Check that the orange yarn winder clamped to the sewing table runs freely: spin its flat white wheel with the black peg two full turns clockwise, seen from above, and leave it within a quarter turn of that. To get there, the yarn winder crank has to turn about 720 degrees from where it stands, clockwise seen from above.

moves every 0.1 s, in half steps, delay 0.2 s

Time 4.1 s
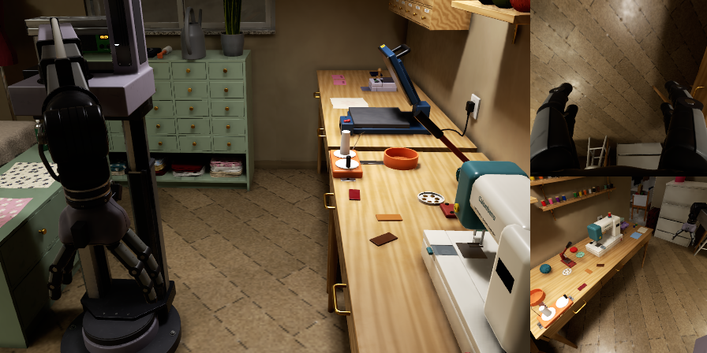C525 R442610392500600500600500493126t518426647i518574647m482574647r482426647e432548415

hold
Rt500508503i500496502m500496502r500504502
Rt500537510i500481507m500481507r500519507
Rt500569507i500458510m500458510r500542510
Rt500592489i500446508m500446508r500554508
Rt500580476i500450502m500450502r500550502
Rt500548478i500468499m500468499r500532499
Rt500522486i500491499m500490499r500510499
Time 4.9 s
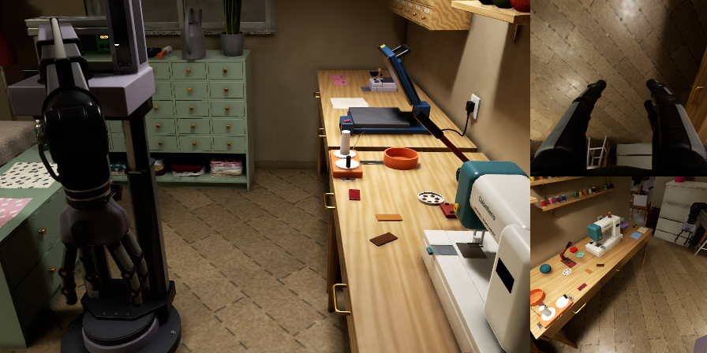C525 R442610392500600500600500493035t518490655i518541656m482541656r482459656e432548415

Rt499515489i500484498m500497499r500503499
Rt496505495i500476490m500496492r500504492
Rt489489501i500474473m500494475r500506475
Rt485479502i500478457m500500458r500500458
Rt486477503i500485460m500504463r500496463
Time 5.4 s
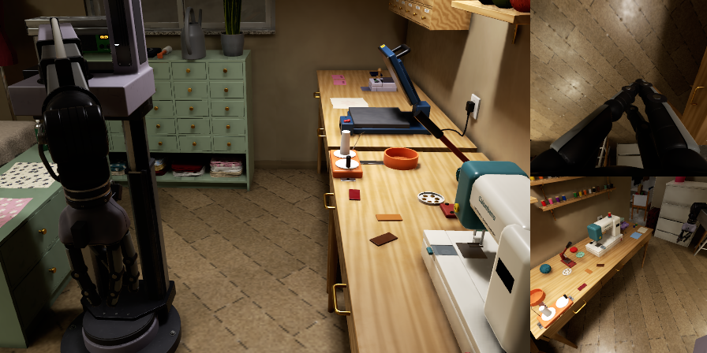C525 R442610392500600500600500493000t518522644i518530657m482510654r482490654e432548415

Rt493486501m500501475r500499475
Rt496493500i500504488m500501492r500499492
Rm500503497r500497497
Rt499499500i500501496m500501496r500499496
R508500514t500502499m500502497r500498497
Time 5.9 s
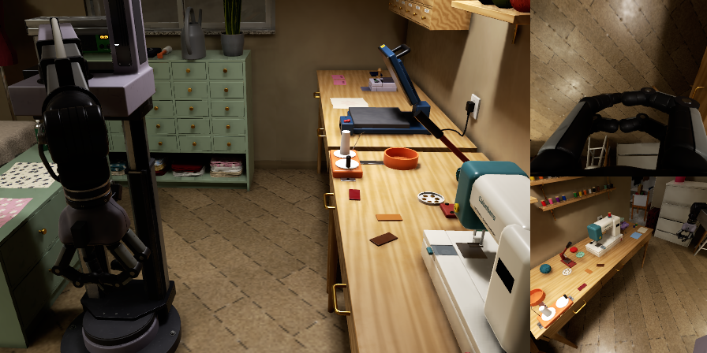C525 R442610392500600500600500493000t501500646i518511613m482508611r482492611e432548415

R522500533t500501500
R541500560503500501500t500501500i500499499
R556500581m500501500r500499500
R561500594503500501500t500501500
R564500597504500500500
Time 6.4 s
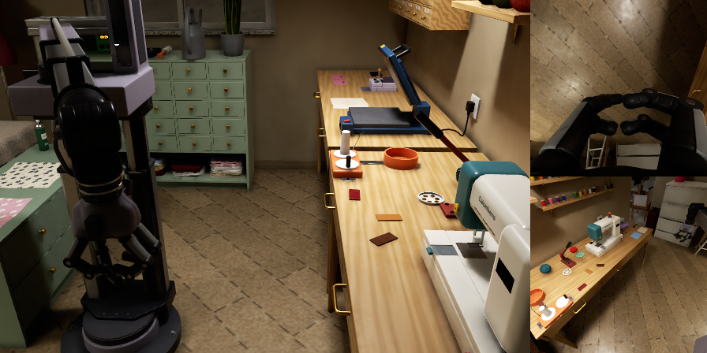C525 R446610398500600501600500493000t500500646i518512609m482510608r482489608e436548421

R565500599t500500501
R564500594504502500500
R564500594
R564500594504500500500
R563500595
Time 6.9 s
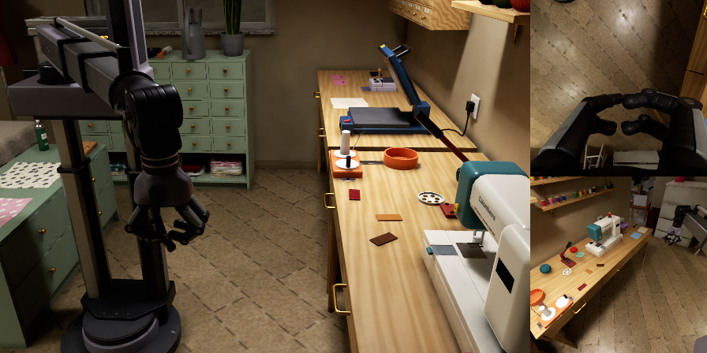C525 R463610423500600503600501492000t500500646i518512609m482511608r482489608e450548442

R564500594503500498500
R564500594
R566500598504500500500
R565500596
R565500596504500500500
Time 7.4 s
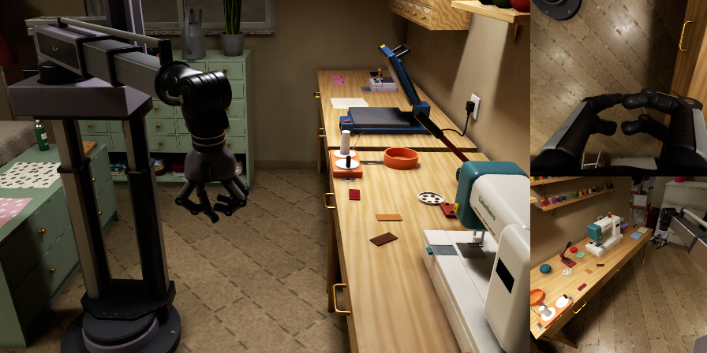C525 R480610447500600506600500492000t500500647i518512609m482511608r482489608e464548463

R564500597504502500500
R564500597504502500500
R564500594504500500500
R564500594504500500500
R564500594504500500500
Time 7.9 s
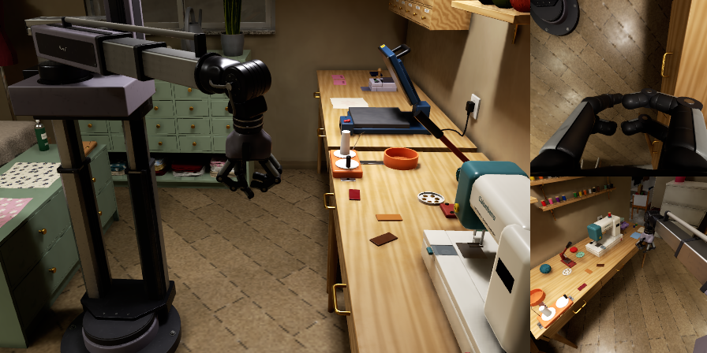C525 R496609472500600509600501491000t500500647i518512609m482511608r482489608e478548483

R564500597504500500500
R563500595
R564500594504500500500
R565498596
R565498596504502500500
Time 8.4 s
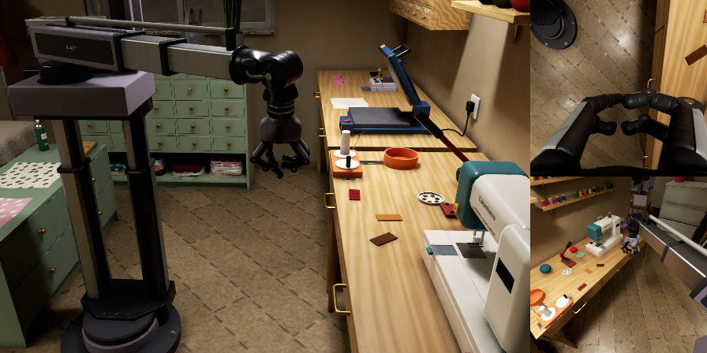C525 R513609496500599511600501491000t500500647i518512609m482511608r482489608e493548503

R565498596
R564500594504500500500
R564500594504500500500
R564500597504500500500
R564498597503500498500
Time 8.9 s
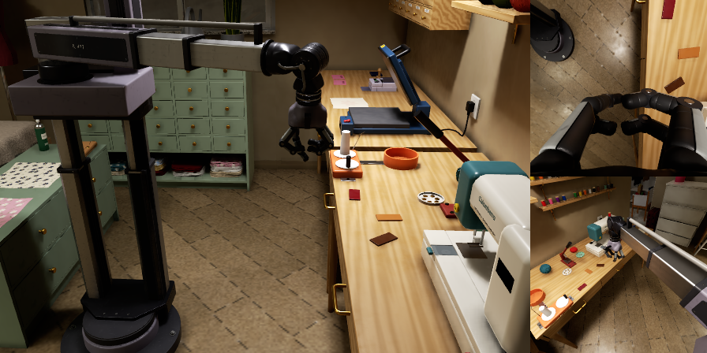C525 R530609520500599514600502491000t500500647i518512609m482511608r482489608e508548523

R565498596503500498500
R564498594504502500500
R564498594504502500500
R564498597504500500500
R564498597504500500500
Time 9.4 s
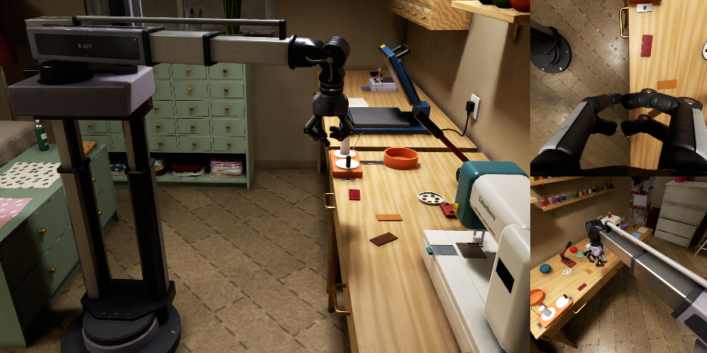C525 R547609545500599517600502490000t500500647i518512609m482511608r482489608e523548542

R564498594
R565498596504500500500
R565498596504500500500
R565498596
R564498594504500500500
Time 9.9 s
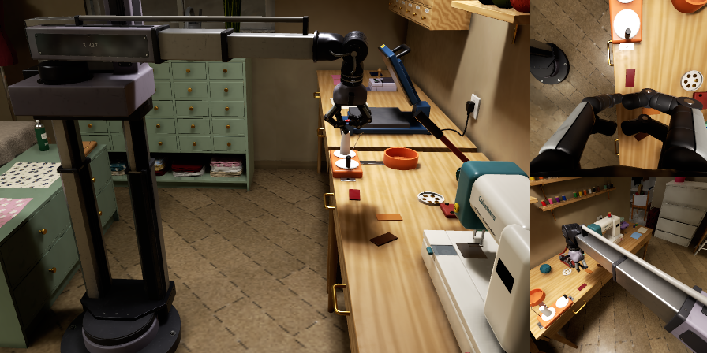C525 R564608569500598520599502490000t500500647i518512609m482511608r482489608e539548562

R564498597
R557498587
R547498570502502499500
R529498543
R511498519
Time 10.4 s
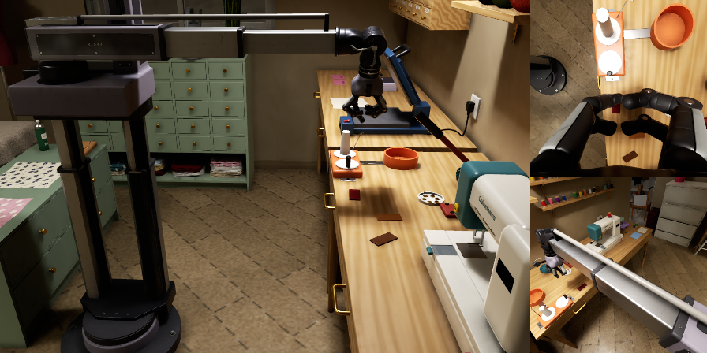C525 R580608593500597522599502490000t500500647i518512609m482511608r482489608e555548582

R502500503502500499500
hold
hold
R500504500
R500514500e502514499
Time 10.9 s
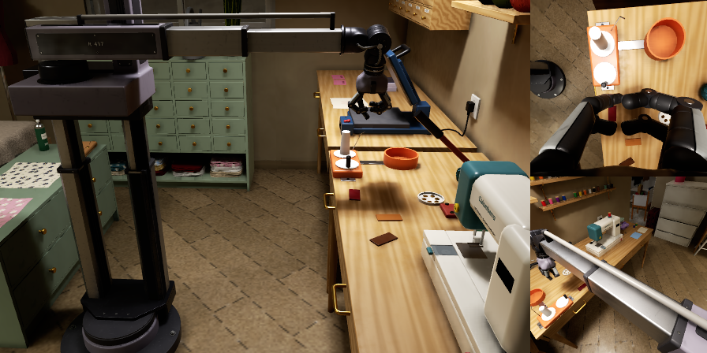C525 R584608599501597523599502489000t500500647i518512609m482511608r482489608e559548586

R500528500e502528499
R500544500e503540501
R500554500e502546503
R500560500e503548505
R500560500e502546503
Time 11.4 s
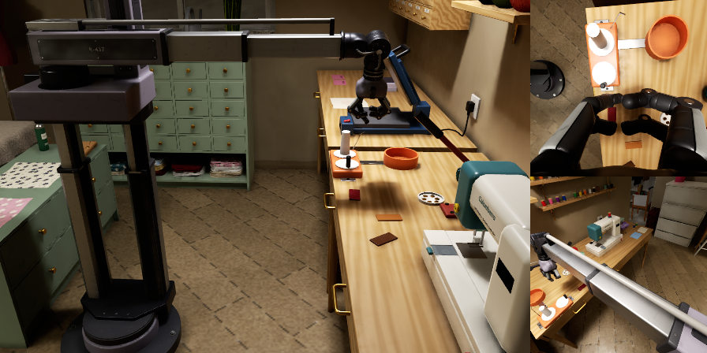C525 R584613599501597524599502489000t500500647i518512609m482511608r482489608e559553586

R500560500e502548503
R500558500e503548501
R500558500e503546501
R500560500e503548501
R500560500e503548501
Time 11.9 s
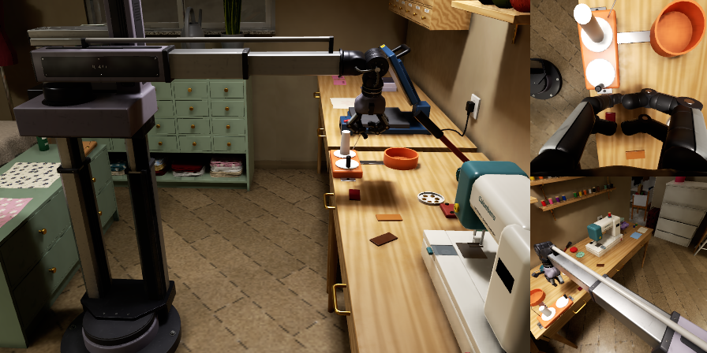C525 R584625599501597522599502489000t500500647i518512609m482511608r482489608e559566587

R500558500e503546501
R500558500e503546501
R500554500e503546498
R500542500e503544493
R500526500e502526496
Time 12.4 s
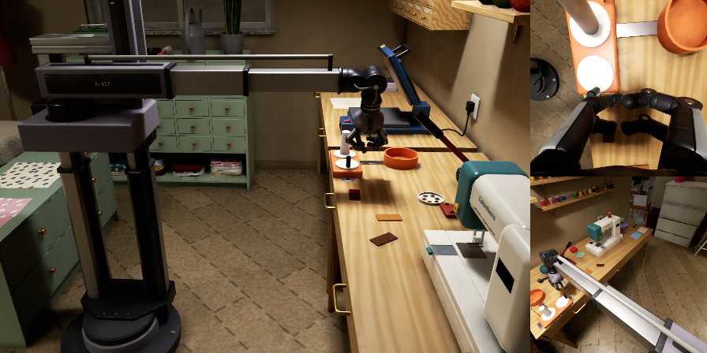C525 R584638599501597522599502489000t500500647i518512609m482511608r482489608e559578587

hold
R500498500
hold
hold
R498500501
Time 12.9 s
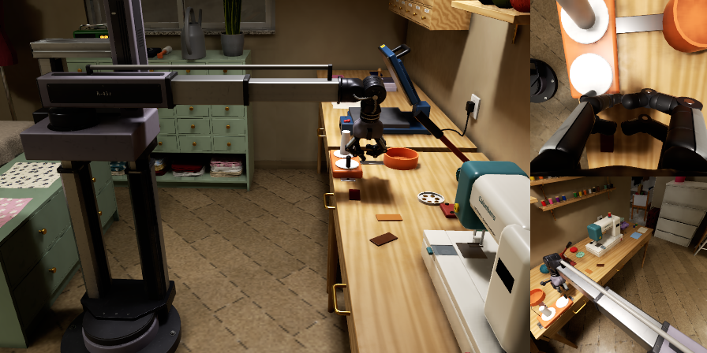C525 R584644599501597524599502489000t500500647i518512609m482511608r482489608e559584586

R480500505
R459500506
R450498498
R452498490
R451500492
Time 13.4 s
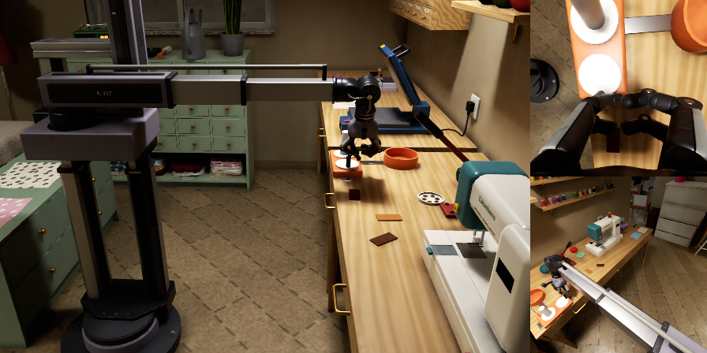C525 R579644600501597524599502489000t500500647i518512609m482511608r482489608e555584587

R449500505
R452500522t500497501
R460500534t500496502
R472500543
R484500547t500496502
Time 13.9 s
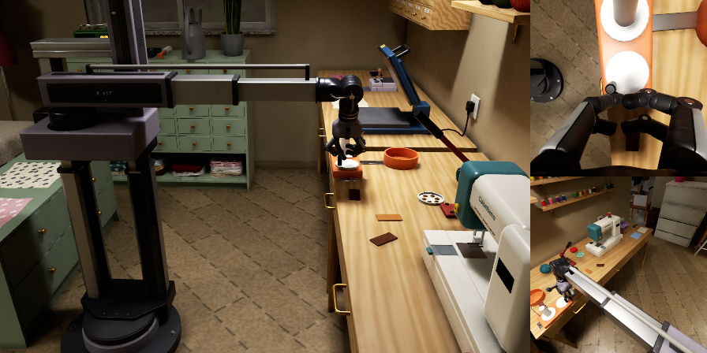C525 R566643601501597524599502489000t500502646i518512609m482511608r482489608e542584587

R498500550
R512500551
R524500544
R534500538t501499500
R543500525t501501500
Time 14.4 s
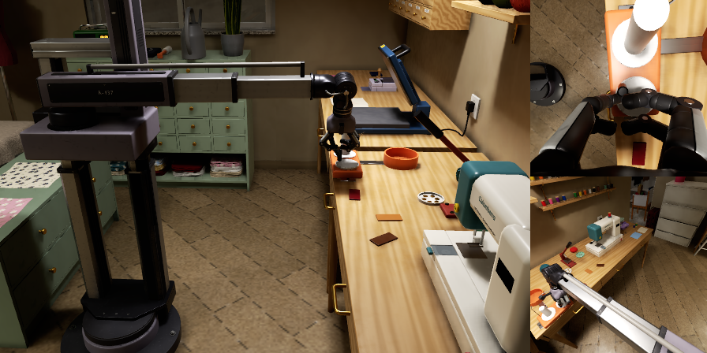C525 R565644613501597523599502489000t499498647i518512609m482511608r482489608e539584598

R550500514
R553500496t501504499
R551500483t501505498
R542500470t501506498
R532500460t501507497
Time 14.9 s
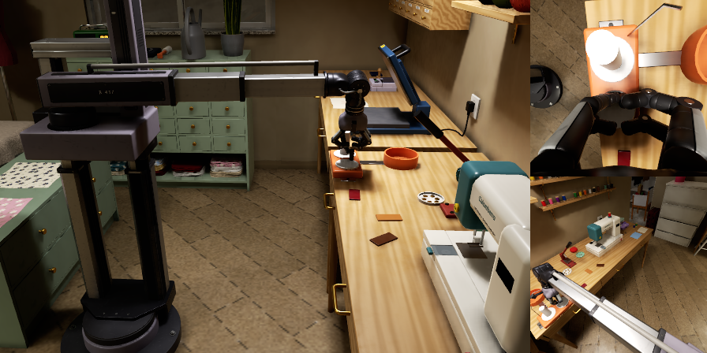C525 R577643616500597524599502489000t500496649i518512609m482511608r482489608e550584602

R519500451
R507500449t500504498
R492500451t499502499
R480500451
R467500461t498500500
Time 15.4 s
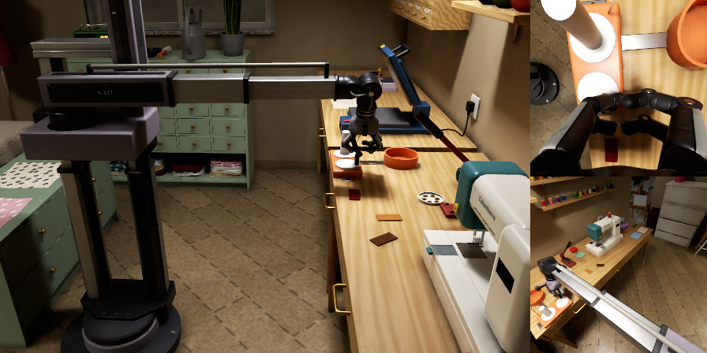C525 R582643606501597524599502489000t502502646i518512609m482511608r482489608e557584593

R457500472t498498500
R450500486t498496501
R448500499t499496501
R452502513t499495503
R456502527t500499501
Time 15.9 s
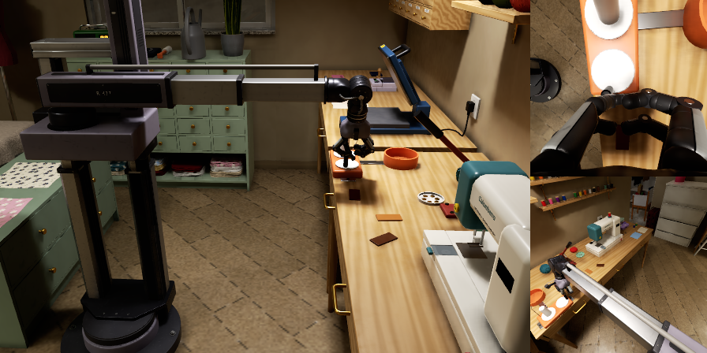C525 R572643598501597524599502489000t500505644i518512609m482511608r482489608e548584586

R466500540t500498501
R477498547t500496501
R492498549t500492503
R503500552t501495502
R517502548t501495502
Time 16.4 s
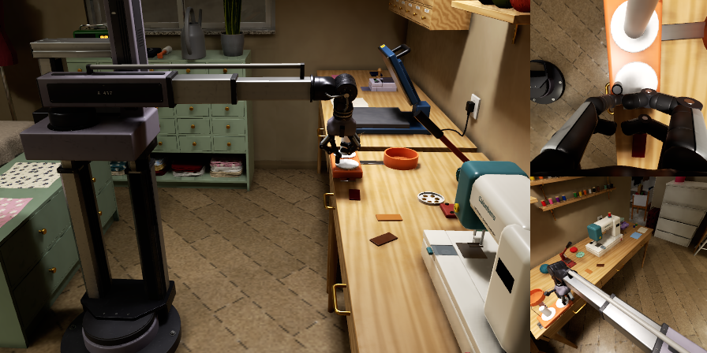C525 R564644606501597524599502489000t499502646i518512609m482511608r482489608e539584592

R529500541t501496501
R541500533t501498500
R547500520
R551500504t501502500
R550500491
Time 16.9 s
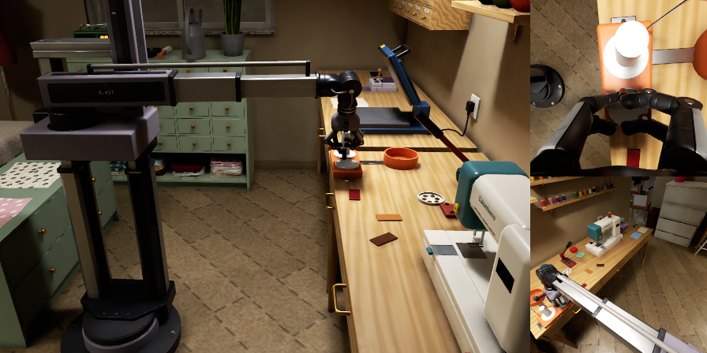C525 R570644617501597523599502489002t500493648i518512609m482511608r482489608e544584602

R547500476t501503499
R538500466t501505498
R527500456t501507498
R515500451t500507498
R499500449t499507497
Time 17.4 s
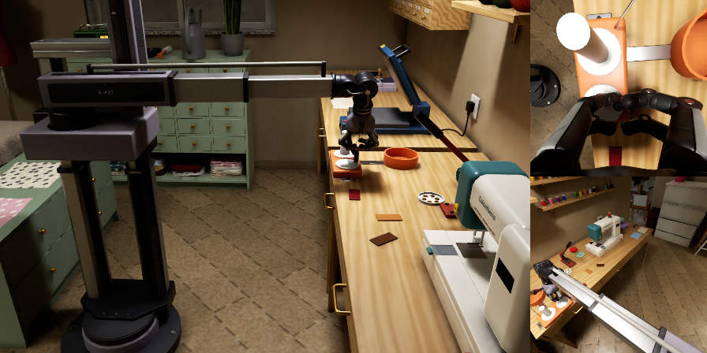C525 R581644612500597524599502489002t501493649i518512609m482511608r482489608e555584599

R486500450t499508497
R471500457t499507497
R465500465t499504498
R474500481t498500500
R489500493
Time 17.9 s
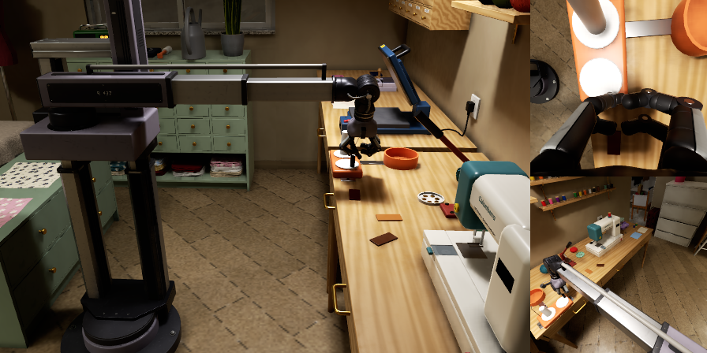C525 R579644601501597524599502489000t501506645i518512609m482511608r482489608e554584588

hold
Rt499494502
Rt500492503
R501492502t499489504e503492501
R501480502t500494502e501478502
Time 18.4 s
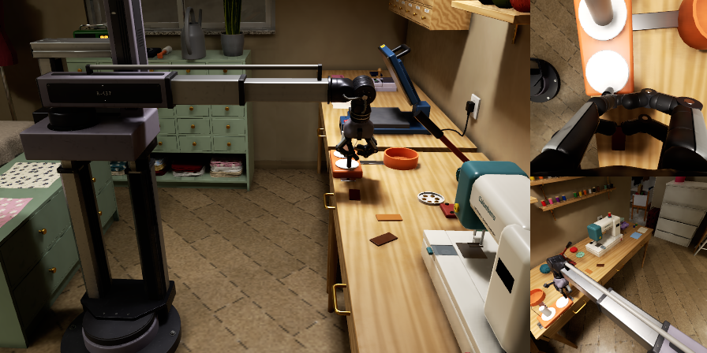C525 R576644599501597524599502489000t499506644i518512609m482511608r482489608e551584586

R499462503t501496501e501464502
R499448503e502456499
R501436502t501500500e501450495
R500438500t500501500e501452495
R500442500e501454497
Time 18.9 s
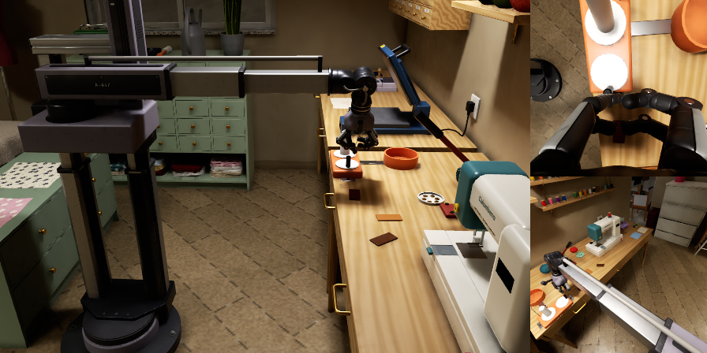C525 R576636599501597524599502489000t500499646i518512609m482511608r482489608e551578586

R501442502e502454499
R501442502e503454501
R500446500e503454501
R500456500e500456504
R500474500e502472503
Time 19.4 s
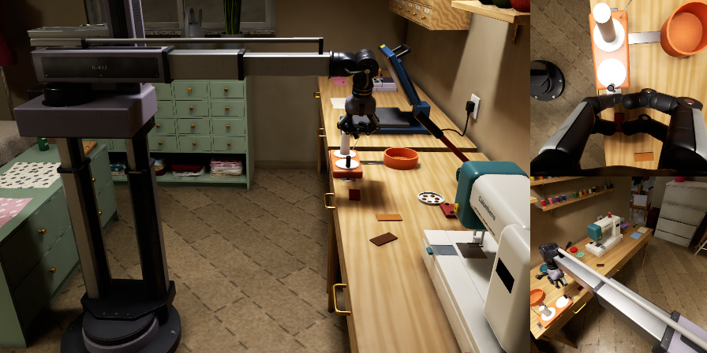C525 R576623599501597525599502489000t500500646i518512609m482511608r482489608e551565585

hold
hold
hold
hold
hold
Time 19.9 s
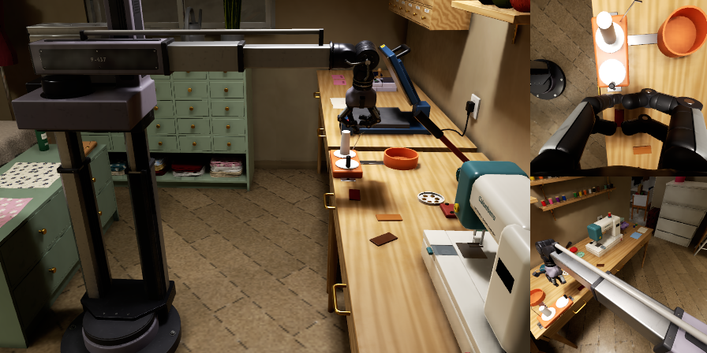C525 R576619599501597524599502489000t500500646i518512609m482511608r482489608e551559586

Rt502494503i500501506m500502507r500498507
Rt506474507i500513525m500513525r500487525
Rt511450506i500538538m500539538r500461538
Rt515437499i500556531m500556531r500444531
Rt512451494i500550514m500550514r500450514
Rt507471493m500530501
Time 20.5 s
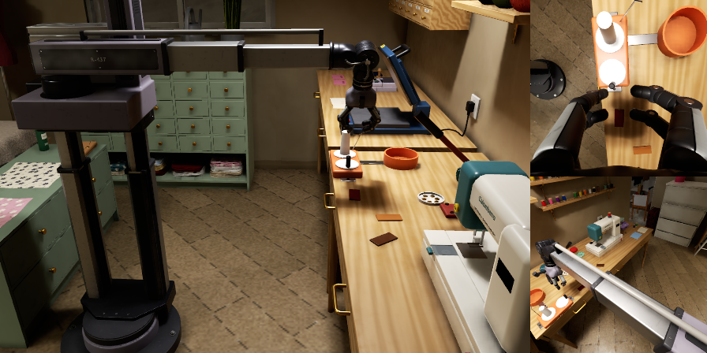C525 R576619599501597524599502489051t508466654i518533640m482532640r482467640e551559586

Rt504489495i500512498r500488498
Rt502496498
Rm500501500
hold
hold
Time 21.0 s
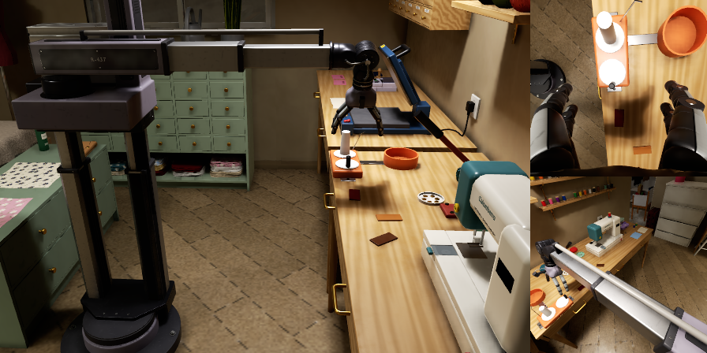C525 R576619599501597524599502489126t518426646i518574646m482574646r482426646e551559586

hold
hold
hold
hold
hold
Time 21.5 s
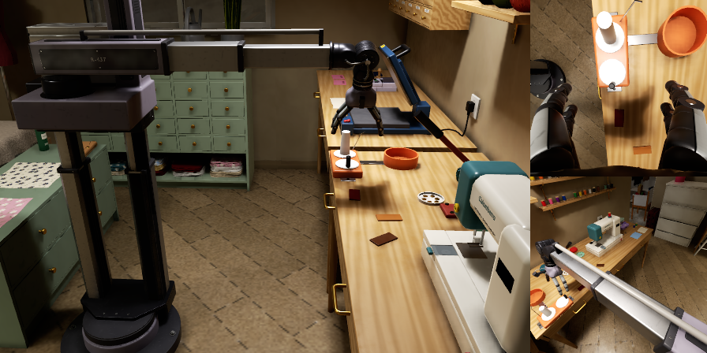C525 R576619599501597524599502489126t518426646i518574646m482574646r482426646e551559586

hold
hold
hold
hold
hold
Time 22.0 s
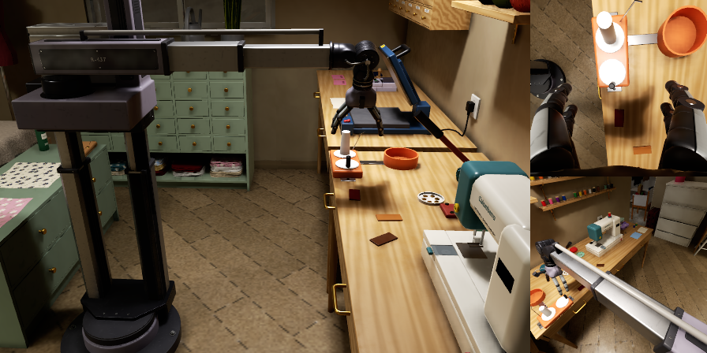C525 R576619599501597524599502489126t518426646i518574646m482574646r482426646e551559586

done
